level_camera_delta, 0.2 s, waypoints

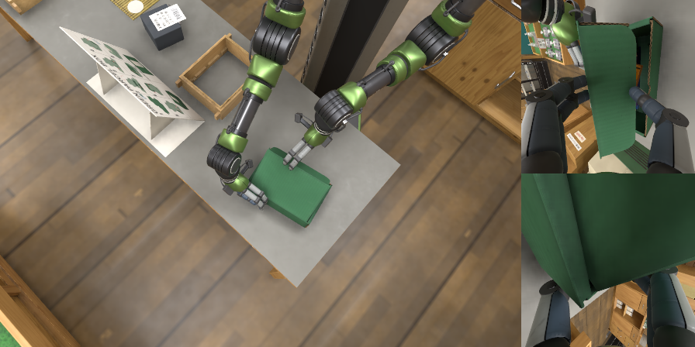R 43 1123 234, 63 64 -44, 57 -77 -30, 29, tips 0 -24 146, 12 22 146, -12 23 147. L 151 1004 340, -48 75 -45, 54 66 52, 56, tips 0 39 145, 12 -35 146, -12 -31 146. Base. Camera 1167, 5 96 28, 100 -5 0

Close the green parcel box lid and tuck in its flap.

R502501502500499500501t500500500i500502500m500499500 L499502499500500499486t500494500i500504500m500503500 B500500500
